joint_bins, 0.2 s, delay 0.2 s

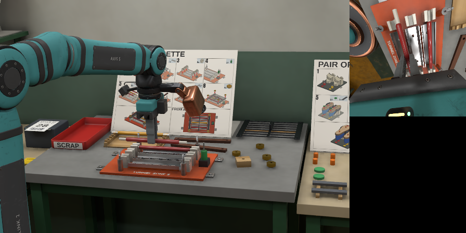R joints -4 -3 105 0 78 76, 620 35 90, 0 0 -100, 95 31 0, 11. Camera -598 -880 598, 79 54 -28, 55 -83 -4

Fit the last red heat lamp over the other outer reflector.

128 128 128 128 128 128 19
